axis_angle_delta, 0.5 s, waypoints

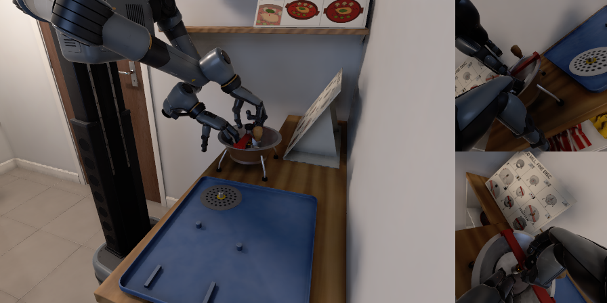R 528 98 149, -2 -2 -100, 80 61 -2, 35, tips 17 21 123, 26 73 124, 6 73 124, -13 40 67. L 442 57 57, 17 4 -99, -95 -26 -17, 96, tips 17 13 122, 29 -107 123, 6 -108 124, -18 -107 121. Base. Camera 901 -637 467, -47 76 -45, 85 52 -1

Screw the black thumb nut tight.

right position: 0.3 -0.2 0.0; rotation: 0.03 0.01 1.00 37.2; gripper: 3.5; thumb: 0.0 0.0 0.0; index: 0.0 0.0 0.0; middle: 0.0 0.0 0.0; ring: 0.0 0.0 0.0
left position: 0.0 0.2 -0.7; rotation: -0.18 0.98 0.01 2.0; thumb: 0.0 0.0 0.0; index: 0.0 0.0 0.0; middle: 0.0 0.7 0.2
base: 0.0 0.0 0.0
